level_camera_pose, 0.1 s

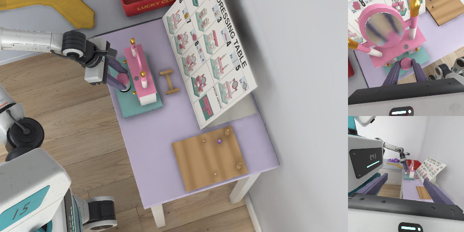R -83 1296 76, -19 17 97, 98 1 20, 128. L -170 1489 619, 41 91 -2, -5 1 -100, 42. Base. Camera 2350, 0 95 32, 100 0 0
R479824269481517597598501520128 L457872405541591498495501400042 B500500500

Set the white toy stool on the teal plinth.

L458873405541591498495500400032
